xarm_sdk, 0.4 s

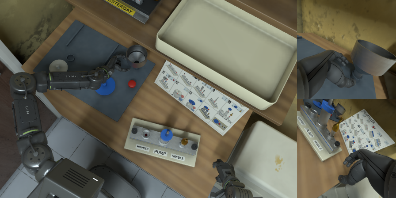R 452 -337 128, 0 0 -100, 77 64 0, 33, tips 13 17 104, 20 62 105, 5 62 105, -8 34 55, -18 32 50. L 635 280 55, 63 -58 -51, -68 -74 0, 47, tips 13 -10 104, 20 -69 105, 6 -69 105, -8 -34 55, -18 -33 50. Base. Camera 182 -125 1251, 29 17 -94, 60 -79 5
right.set_servo_cartesian([452.5, -336.9, 127.5, 179.9, -0.1, 129.8])
right.set_gripper_position(345)
right.move_thumb(13.0, 16.5, 104.2)
right.move_index(19.7, 61.6, 105.2)
right.move_middle(5.2, 62.0, 105.3)
right.move_ring(-8.0, 34.0, 55.2)
right.move_little(-17.6, 32.5, 49.7)
left.set_servo_cartesian([634.5, 279.7, 54.9, 179.9, -59.1, -42.5])
left.set_gripper_position(492)
left.move_thumb(12.6, -9.9, 104.3)
left.move_index(19.9, -69.1, 104.8)
left.move_middle(5.6, -69.2, 104.7)
left.move_ring(-8.4, -33.8, 55.3)
left.move_little(-17.9, -32.9, 49.9)
base.move(0.0, 0.0, 0.0)

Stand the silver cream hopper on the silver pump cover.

right.set_servo_cartesian([453.2, -337.3, 126.9, 179.9, -0.2, 129.8])
right.set_gripper_position(347)
right.move_thumb(13.7, 16.0, 104.1)
right.move_index(19.9, 61.9, 105.2)
right.move_middle(5.6, 61.5, 104.8)
right.move_ring(-8.0, 34.0, 54.7)
right.move_little(-17.4, 32.4, 49.7)
left.set_servo_cartesian([667.6, 249.7, 45.0, 179.9, -59.2, -42.3])
left.set_gripper_position(496)
left.move_thumb(12.7, -9.7, 104.3)
left.move_index(19.9, -69.2, 104.8)
left.move_middle(5.6, -69.4, 104.7)
left.move_ring(-8.4, -33.8, 55.4)
left.move_little(-17.7, -32.9, 50.0)
